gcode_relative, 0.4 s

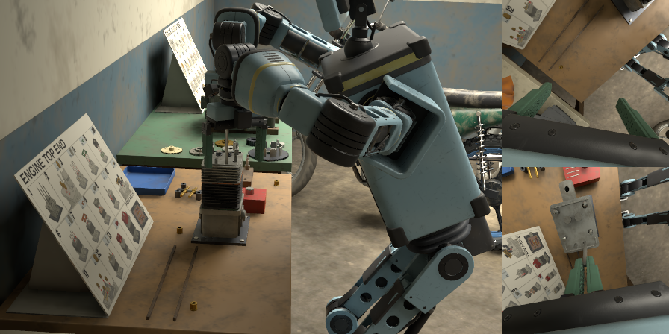R 429 50 324, 0 0 -100, -100 0 0, 6. L 389 332 316, 0 0 -100, -86 -51 0, 110. Base. Camera 292 1693 760, 4 -95 -32, -100 -6 3

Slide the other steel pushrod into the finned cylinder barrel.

T1 G91 G1 X0.7 Y0.0 Z-61.8 A0.0 B0.0 C0.0 S0.0
